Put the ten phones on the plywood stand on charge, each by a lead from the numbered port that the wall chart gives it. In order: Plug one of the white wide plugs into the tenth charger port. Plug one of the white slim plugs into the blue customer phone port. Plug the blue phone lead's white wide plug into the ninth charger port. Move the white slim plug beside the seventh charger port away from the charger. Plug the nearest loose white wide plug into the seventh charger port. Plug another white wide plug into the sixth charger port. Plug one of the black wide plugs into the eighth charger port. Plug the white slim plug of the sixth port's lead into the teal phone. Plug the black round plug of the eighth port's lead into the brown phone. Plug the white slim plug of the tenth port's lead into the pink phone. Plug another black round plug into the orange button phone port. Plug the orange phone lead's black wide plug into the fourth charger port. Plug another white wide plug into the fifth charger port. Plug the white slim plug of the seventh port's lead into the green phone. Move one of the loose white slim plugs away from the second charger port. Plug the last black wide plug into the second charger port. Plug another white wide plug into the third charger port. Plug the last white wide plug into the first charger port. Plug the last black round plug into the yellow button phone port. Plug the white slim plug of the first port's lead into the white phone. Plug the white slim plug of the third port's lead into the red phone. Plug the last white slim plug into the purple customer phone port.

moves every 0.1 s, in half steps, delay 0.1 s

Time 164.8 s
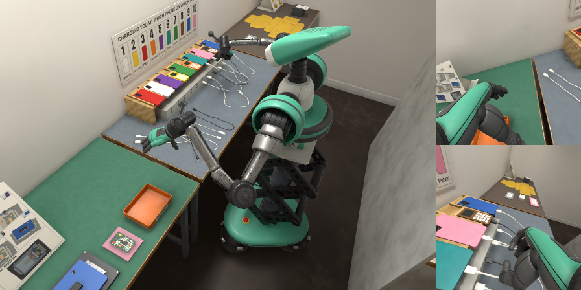C546 R515718639470593522556499583011t517528606i518566607m507544573r490540566l479539558e598672612 L453706438500598517600500497096t515512623i521394624m504394625r487393622l472396602e531711389

R551526388501490506500e540506504
R542524395500492506500e528504503
R523520420499494504500
R507516447500496502500
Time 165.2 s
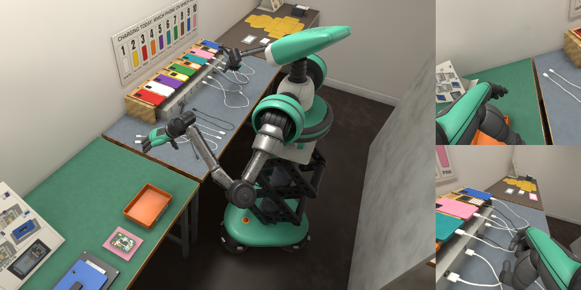C546 R524723617464591522551500586011t517528606i518566607m507544574r490541566l479539559e607673613 L453706438500598517600500497096t515512623i521394624m504394625r487393622l472396602e531711389

R499510471500496500500
hold
hold
hold
hold
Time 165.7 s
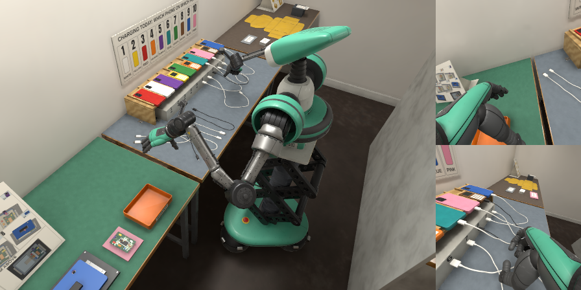C546 R524724612463590521549500587011t517528606i518566607m507544574r490541566l479539559e606675613 L453705438500598517600501497096t515512623i521394624m504394625r487393622l472396602e531711389

B500505500
B500514500
B500524500
B500533501
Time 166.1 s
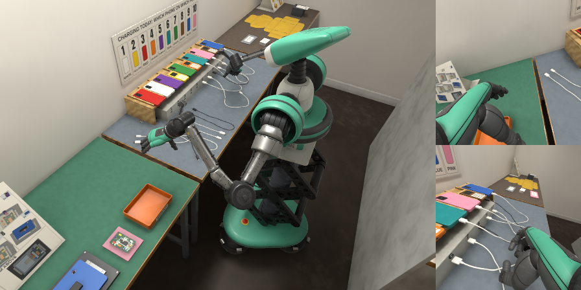C546 R523725609463590521549500587011t517528606i518566607m507544574r490541566l479539559e605675611 L452705436500599517600501497096t515512623i521394624m504394625r488393622l472396602e530711387

B500542501
B500548500
R500498498 B500553500
B500556501
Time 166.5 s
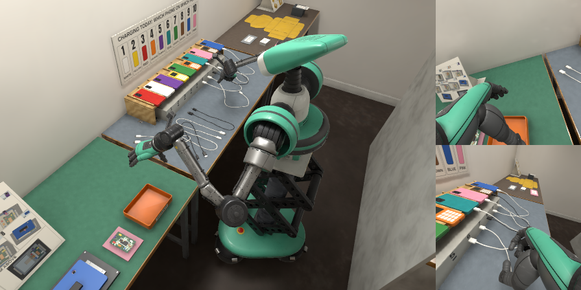C546 R514724591463590521549500587011t517528606i518566607m507544574r490541566l479539559e597675596 L443705418500599517600501497096t515512623i521394624m504394625r487393622l472396602e522711371

B500557501
B500557501
B500555501
B500550501
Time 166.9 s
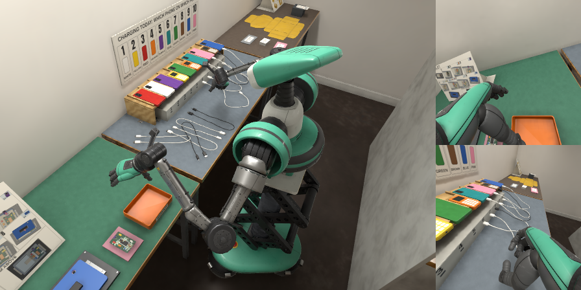C546 R503724569463590521549500587011t517528606i518566607m507544574r490541566l479539559e586675574 L432706395500598517600500497096t515512623i521394624m504394625r487393622l472396602e511711349

B500543500
B500536500
B500527500
B500517500
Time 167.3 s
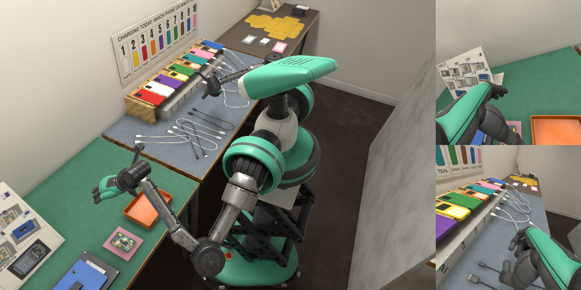C546 R494724553463590521548500587011t517528606i518566607m507544574r490541566l479539559e577675557 L424706379500598518600500498096t515512623i521394624m504394625r487393622l472396602e503711332

hold
hold
hold
hold
